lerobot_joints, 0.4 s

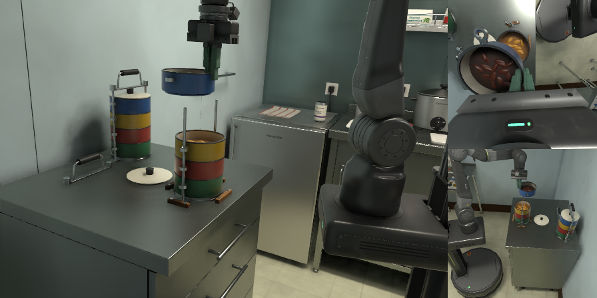R joints -17 14 80 0 85 -58, 475 56 316, 0 0 -100, -96 27 0, 5. Torso joints 502. Base. Camera 289 916 404, 16 -94 -29, -98 -18 6
{"j1.pos": -16.6, "j2.pos": 14.5, "j3.pos": 80.5, "j4.pos": 0.1, "j5.pos": 85.1, "j6.pos": -57.6, "grip.pos": 5, "t1.pos": 501.5, "forward.pos": 0.0, "left.pos": 0.0, "turn_left.pos": 0.0}

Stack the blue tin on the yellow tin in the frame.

{"j1.pos": -16.7, "j2.pos": 10.4, "j3.pos": 87.8, "j4.pos": -0.1, "j5.pos": 81.8, "j6.pos": -57.5, "grip.pos": 0, "t1.pos": 501.6, "forward.pos": 0.1, "left.pos": -0.1, "turn_left.pos": 0.0}
